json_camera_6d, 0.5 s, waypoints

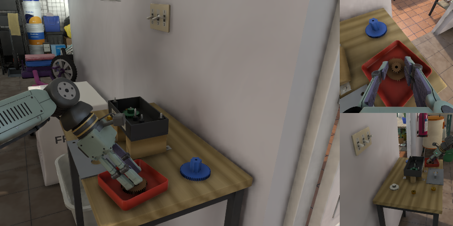R -92 147 670, 62 74 28, -4 38 -92, 40. Camera 1214, 3 -93 -38
{"arm": {"position": [-0.092, 0.147, 0.670], "rotation": [0.787, -0.558, -0.262, -0.037, 0.381, -0.924], "gripper": 0.040}}

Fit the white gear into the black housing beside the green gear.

{"arm": {"position": [-0.089, 0.078, 0.658], "rotation": [0.786, -0.569, -0.243, -0.011, 0.380, -0.925], "gripper": 0.043}}
